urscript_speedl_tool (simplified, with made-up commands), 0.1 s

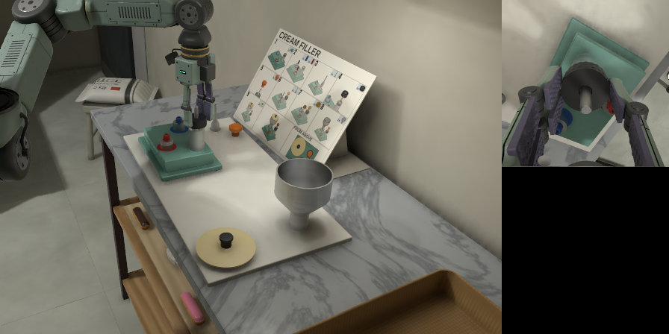R -107 511 1053, 1 100 -1, -58 -1 -81, 47. Camera 664, 2 53 85, 100 -5 0

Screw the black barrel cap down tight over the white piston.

speedl(in_tool([0.000, 0.001, 0.019, 0.00, 0.00, 0.00]), a=5)
rq_move(165)
